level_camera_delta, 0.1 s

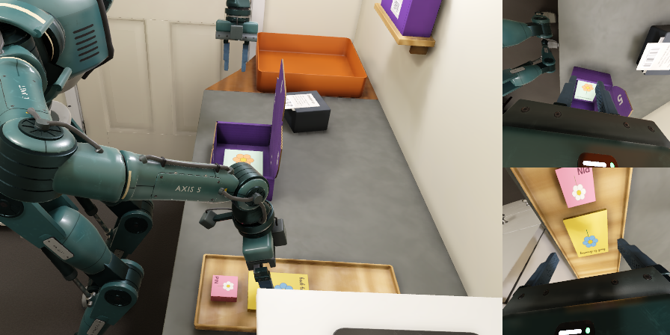R 77 653 537, 28 96 0, 1 0 100, 110. L -9 545 1156, -1 97 -26, 100 0 -2, 36. Base. Camera 738, 4 61 79, 100 -7 0

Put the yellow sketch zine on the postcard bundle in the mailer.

R500514500500502499500 L500500500
